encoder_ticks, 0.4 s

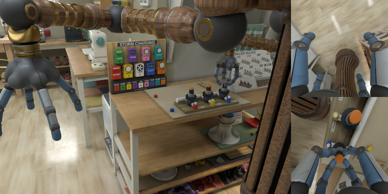R joints 100 66 -98 127 66 -98 74, 434 -501 141, 0 0 -100, 68 -73 0, 35, tips 0 -27 179, 27 0 179, 0 27 179, -26 0 178. L joints -5 88 83 123 -92 -96 61, 376 624 327, -1 0 -100, 100 -1 -1, 195, tips 0 110 179, 110 0 179, 0 -110 179, -110 0 179. Torso joints 373. Camera -231 768 639, 68 -60 -41, -66 -75 0
3190,2804,931,3489,2804,936,2886,35,0,-27,179,27,0,179,0,27,179,-26,0,178,1992,3054,2997,3447,997,952,2744,195,0,110,179,110,0,179,0,-110,179,-110,0,179,373

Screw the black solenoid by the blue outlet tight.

3174,2884,889,3492,2839,1013,2399,35,0,-27,179,27,0,179,0,28,179,-27,0,178,1992,3055,2997,3447,996,952,2744,195,0,110,179,110,0,179,0,-110,179,-110,0,179,372
